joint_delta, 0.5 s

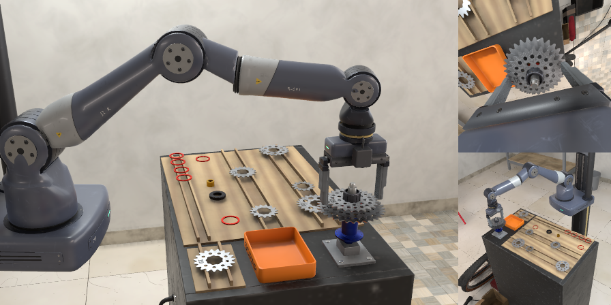R joints 3 65 30 0 85 75, 709 -35 135, 0 0 -100, 98 21 0, 105. Torso joints 583. Base. Camera 508 -1065 624, -4 93 -36, 100 4 -1

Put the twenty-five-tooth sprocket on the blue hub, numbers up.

R500504506501490500490 B500500500
